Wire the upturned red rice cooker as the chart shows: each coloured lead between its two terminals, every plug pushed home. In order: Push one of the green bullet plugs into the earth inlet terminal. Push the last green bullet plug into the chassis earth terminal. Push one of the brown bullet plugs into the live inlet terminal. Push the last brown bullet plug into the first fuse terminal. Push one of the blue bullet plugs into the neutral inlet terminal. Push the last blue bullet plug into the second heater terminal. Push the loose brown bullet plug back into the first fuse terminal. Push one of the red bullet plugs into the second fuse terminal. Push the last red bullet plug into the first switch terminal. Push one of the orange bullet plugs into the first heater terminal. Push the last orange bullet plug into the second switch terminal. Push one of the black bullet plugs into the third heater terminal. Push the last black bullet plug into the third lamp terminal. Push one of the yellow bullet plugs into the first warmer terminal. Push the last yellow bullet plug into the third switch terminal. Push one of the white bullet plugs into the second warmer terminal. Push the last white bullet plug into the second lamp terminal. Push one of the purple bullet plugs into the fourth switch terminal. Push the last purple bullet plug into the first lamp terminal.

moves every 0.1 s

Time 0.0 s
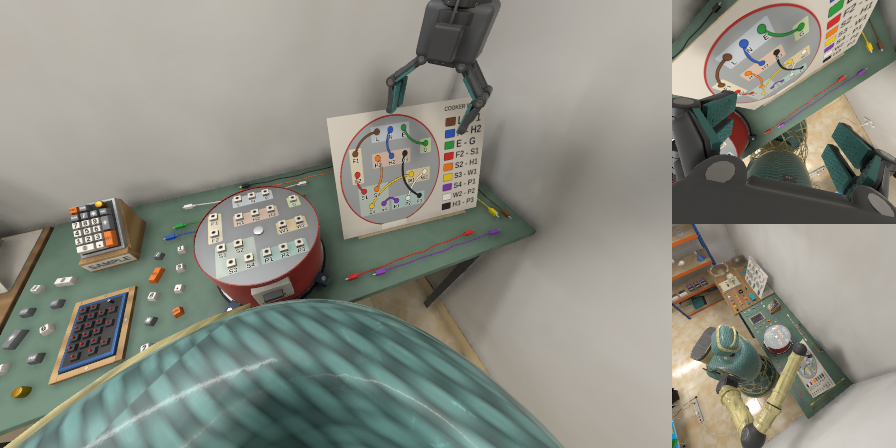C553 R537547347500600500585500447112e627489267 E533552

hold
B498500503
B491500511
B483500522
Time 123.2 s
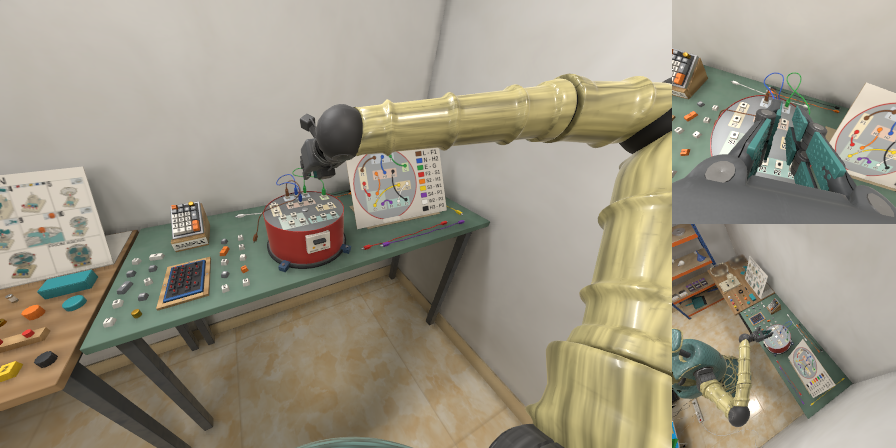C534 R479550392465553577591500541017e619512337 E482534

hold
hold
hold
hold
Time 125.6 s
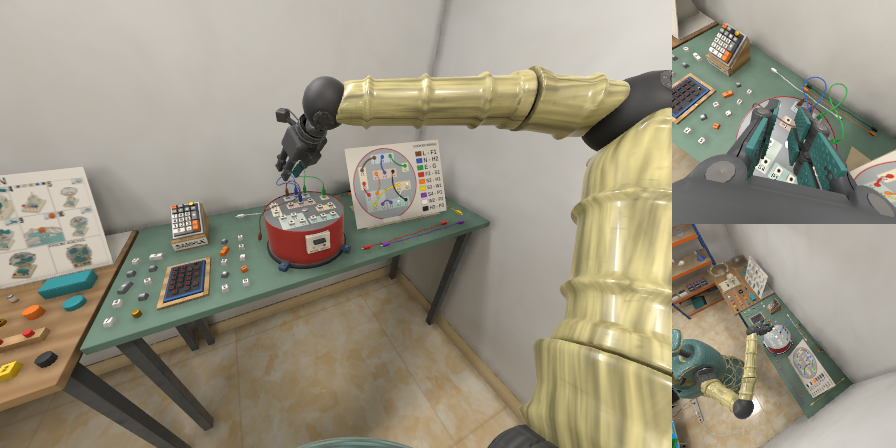C534 R462551394451573547568499573023e611512344 E482534

R461502504490475488500e460503526
R462503504491475487500e455505527
R462506503492475486500e450505526
R463510502494475486500e446505525
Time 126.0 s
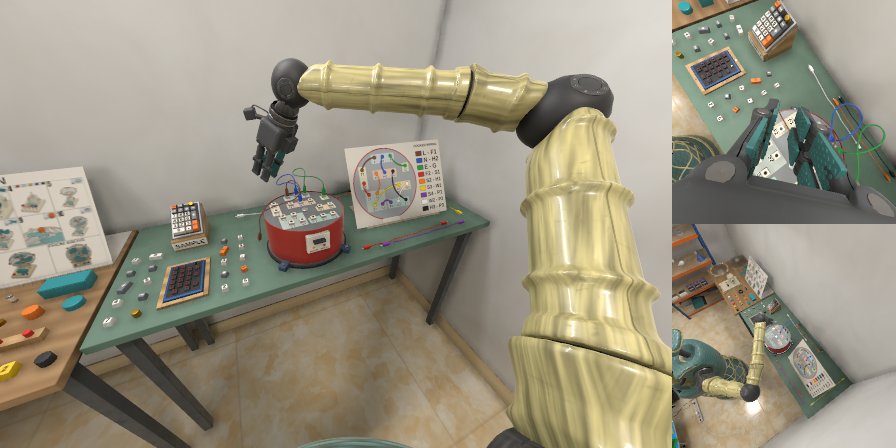C534 R446553395455587519537498593023e591513354 E482534

R465514501496475485500e444506522
R468518501497476485500e443506519
R471523501499476485500e445507516
R476527500500476484500e449508513
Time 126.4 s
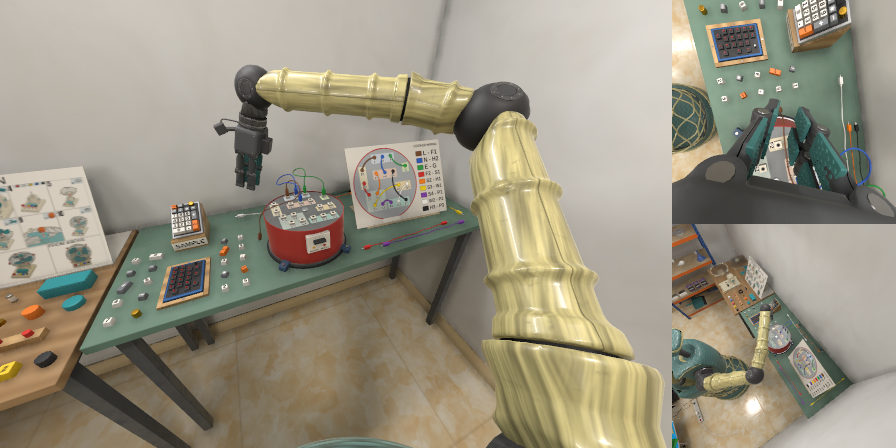C534 R433561396473596502500497600023e567516362 E482534

R482532499502476484500
R487534500503476485500
R492536499504478486500e467509506
R496540499505481488500e475511506
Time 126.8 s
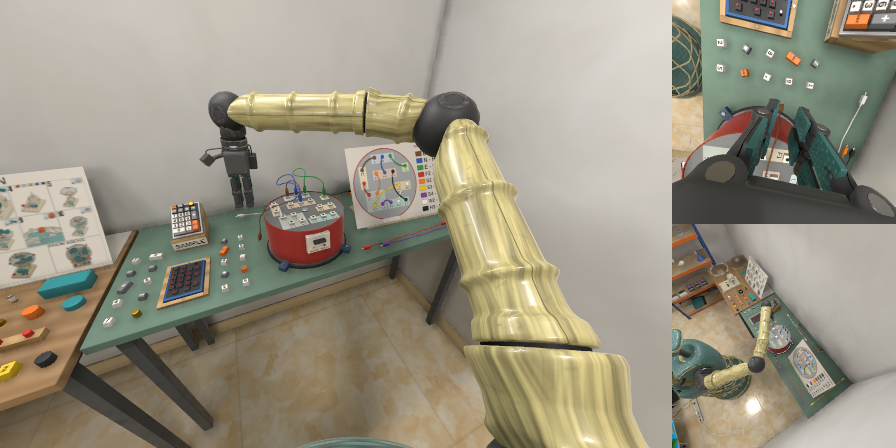C534 R428577395494600501465497594023e550520366 E482534

R499544501503489493500e488514507
R502544502501496497500e497516507
R502535502e501514506
R501525501e502511505
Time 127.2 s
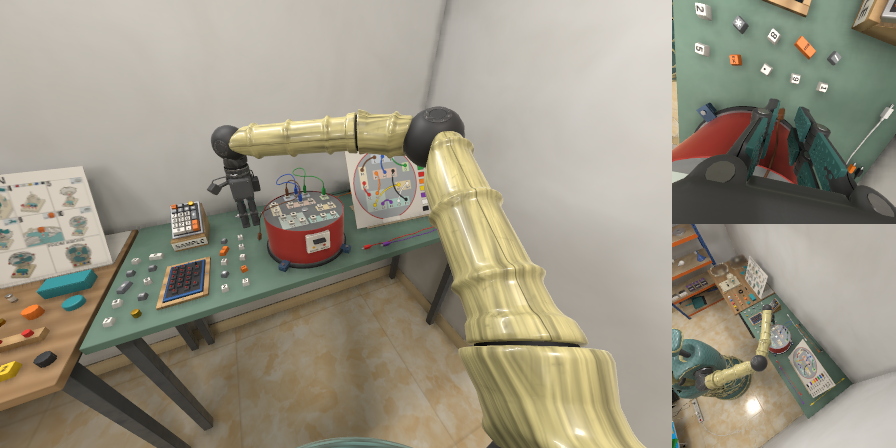C534 R428594396499600503459497591023e546526368 E482534

R500511500
hold
R500500500
hold
R500501500
R499509499
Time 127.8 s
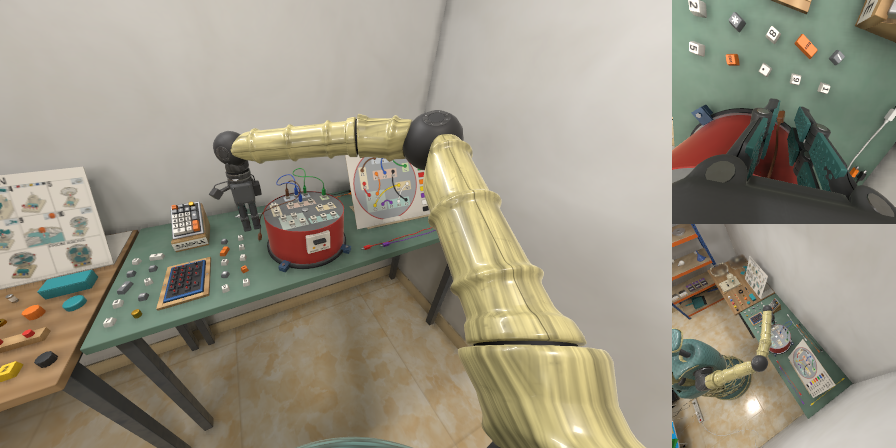C534 R428596396499600503459497591023e546528369 E482534

R499517498501500501500
R499521498
R500519499500500500500e500510504
R500515499
